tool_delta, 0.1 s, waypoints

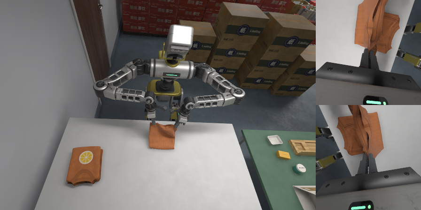R 63 920 576, 20 96 -21, -4 -21 -98, 5. L 214 927 564, -22 96 -19, 5 20 98, 3. Base. Camera 1892, 8 78 62, 100 -10 0

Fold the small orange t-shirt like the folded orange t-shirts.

R503535485500505499497 L504467484502497492497 B500500500
